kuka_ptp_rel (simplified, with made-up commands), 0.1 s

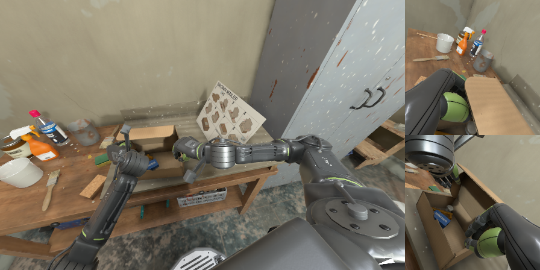R joints 54 53 -69 137 20 -63 63, 436 -85 231, 34 21 -92, 83 38 39, 1, tips 15 40 124, 21 55 126, 4 57 125, -13 54 122, -28 54 109. L joints 33 9 -42 105 -29 -91 127, 592 98 237, 82 -27 -51, -31 -95 1, 0, tips 23 -43 123, 22 -55 126, 4 -51 125, -12 -47 120, -27 -49 108. Torso joints 456. Base. Head -24 43. Camera 99 -35 660, 67 -30 -68, -41 -91 0

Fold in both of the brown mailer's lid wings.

R: PTP_REL {A1 0.05, A2 -3.67, A3 -0.67, A4 -2.03, A5 -1.49, A6 -2.01, A7 -0.05}
R: GRIP(0.0)
R: SET_middle({middle_x 0.0, middle_y -0.9, middle_z 0.0})
L: PTP_REL {A1 1.13, A2 -0.65, A3 0.55, A4 -0.68, A5 1.17, A6 -1.39, A7 -1.62}
L: SET_thumb({thumb_x 0.8, thumb_y -0.4, thumb_z -1.1})
L: SET_ring({ring_x 0.5, ring_y 1.2, ring_z 0.2})
